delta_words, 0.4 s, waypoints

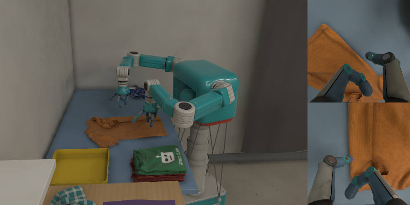R -165 673 1570, 0 100 0, -51 0 -86, 37, tips 0 -25 123, -17 0 79, 0 25 123, -98 0 106. L 5 678 1341, -2 100 -1, 32 0 -95, 40, tips 0 27 123, -17 0 79, 0 -26 123, -98 0 106. Base. Camera 786, 2 38 92, 100 -4 0

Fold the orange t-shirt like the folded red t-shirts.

R left 100 down 33 near 19 cw 20 close 1t500500500i500500501m500500500r500500500 L right 77 down 30 away 58 cw 4 tipright 3 close 1i500500500m500500500r500500500
